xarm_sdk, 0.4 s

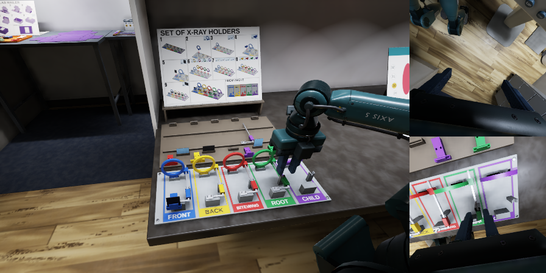R 324 -414 75, 1 0 -100, -35 -94 0, 24. L 284 379 242, 0 0 -100, 0 100 0, 110. Base. Head -29 37. Camera 105 -42 464, 70 -39 -60, -48 -87 0
right.set_servo_cartesian([323.6, -414.1, 75.1, -179.8, -0.7, -20.6])
right.set_gripper_position(184)
left.set_servo_cartesian([284.3, 378.9, 242.4, -180.0, 0.1, -179.9])
left.set_gripper_position(850)
base.move(0.0, 0.0, 0.0)
head.move(-29.0, 37.1)

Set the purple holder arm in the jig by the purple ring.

right.set_servo_cartesian([406.2, -437.8, 103.7, -179.9, -0.6, -20.5])
right.set_gripper_position(208)
left.set_servo_cartesian([284.5, 378.9, 242.3, -180.0, 0.0, -179.9])
base.move(0.1, -0.1, 0.0)
head.move(-28.9, 37.1)
